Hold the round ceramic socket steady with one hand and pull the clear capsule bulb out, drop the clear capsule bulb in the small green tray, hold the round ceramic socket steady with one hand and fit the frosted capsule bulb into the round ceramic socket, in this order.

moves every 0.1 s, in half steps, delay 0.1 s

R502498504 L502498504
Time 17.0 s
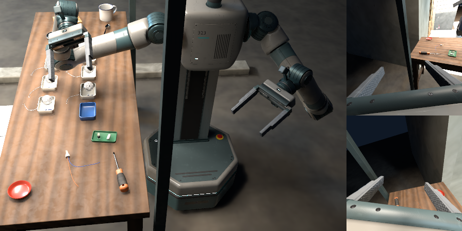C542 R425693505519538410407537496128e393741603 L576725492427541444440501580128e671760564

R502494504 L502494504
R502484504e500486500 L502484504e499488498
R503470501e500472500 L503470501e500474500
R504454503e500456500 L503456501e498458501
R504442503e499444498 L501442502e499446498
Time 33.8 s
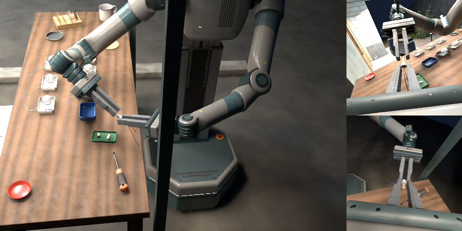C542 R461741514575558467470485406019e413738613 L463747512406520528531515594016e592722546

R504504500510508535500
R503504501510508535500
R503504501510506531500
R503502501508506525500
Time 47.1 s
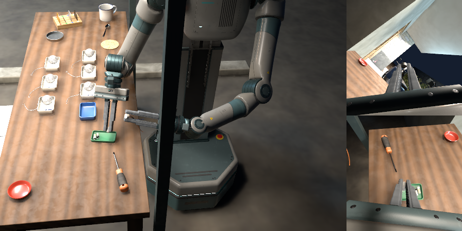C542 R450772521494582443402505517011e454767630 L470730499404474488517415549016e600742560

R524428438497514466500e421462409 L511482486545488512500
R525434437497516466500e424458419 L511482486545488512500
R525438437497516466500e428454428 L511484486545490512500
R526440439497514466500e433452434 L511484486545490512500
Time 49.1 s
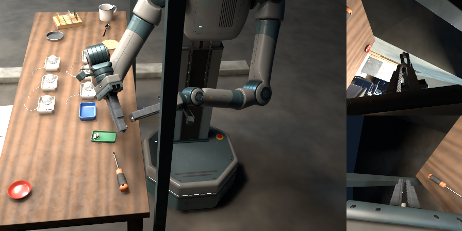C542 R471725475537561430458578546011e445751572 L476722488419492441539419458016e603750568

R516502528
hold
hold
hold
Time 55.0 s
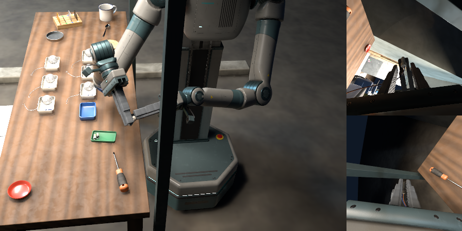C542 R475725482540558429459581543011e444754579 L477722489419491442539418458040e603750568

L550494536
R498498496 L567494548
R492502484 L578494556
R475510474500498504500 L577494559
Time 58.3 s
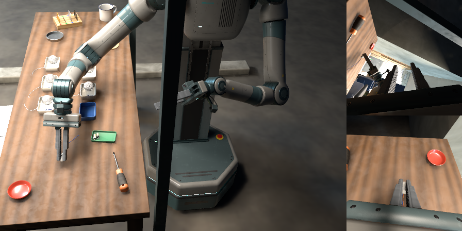C542 R410781488500582442400501500011e417743610 L499720505419491442539418458040e626756578

R501516497
R501518497
R501516497
R501512497
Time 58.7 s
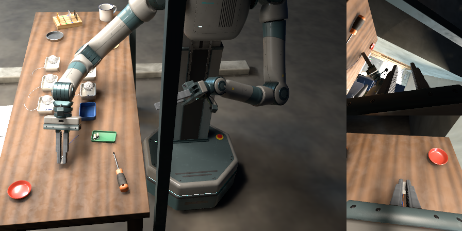C542 R410784487500582442400501500011e418744609 L499720505419491442539418458040e626756578

R501506497
R502502499
hold
hold
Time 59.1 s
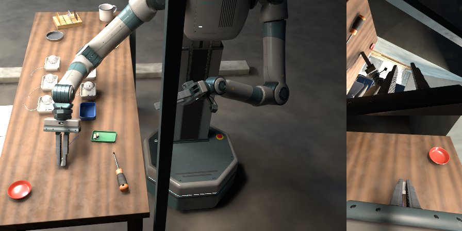C542 R410786486500582442400501500011e419744609 L499720505419491442539418458040e626756578

hold
R502496504500500500529
hold
hold
hold
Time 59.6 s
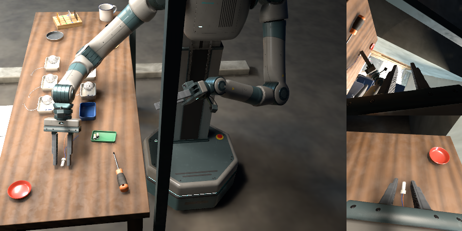C542 R410786486500582442400501500040e419744609 L499720505419491442539418458040e626756578

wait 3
R502488504
R502476508
R502452514
R501430521
R500406529e473472508
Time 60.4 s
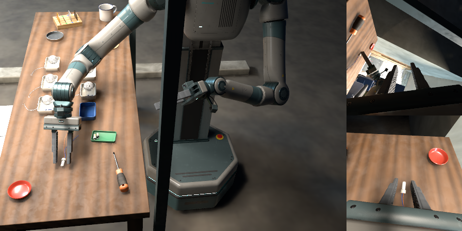C542 R410783487500582442400501500040e418743609 L499720505419491442539418458040e626756578

R501394530e470468507
R502390532e469464504
R501394530e468462502
R503414525e473468499
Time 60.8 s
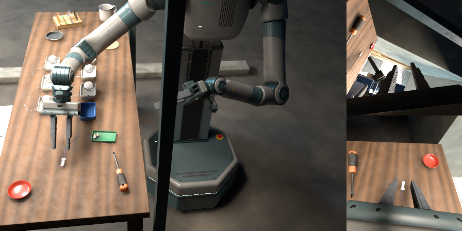C542 R410767492500582442400500500040e413738611 L499720505419491442539418458040e626756578

R502438519e481476498
R502466513e489488496
hold
hold
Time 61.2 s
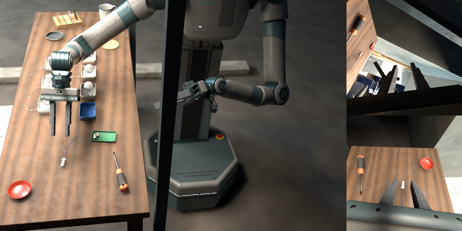C542 R410755495500582442400501500040e410734612 L499720505419491442539418458040e626756578

hold
hold
hold
hold
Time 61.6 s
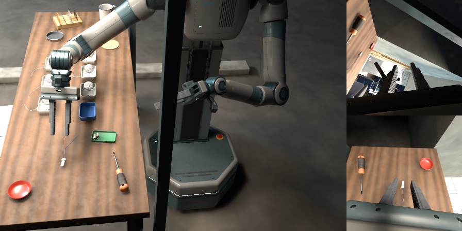C542 R410755495500582442400501500040e409734612 L499720505419491442539418458040e626757577

hold
hold
hold
hold
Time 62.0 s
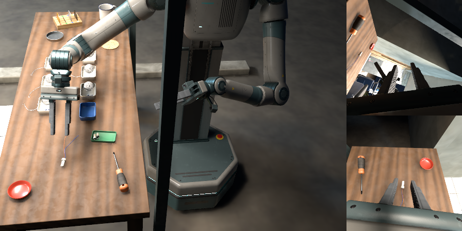C542 R410755495500582442400501500040e409734612 L499720505419491442539418458040e626757577

done
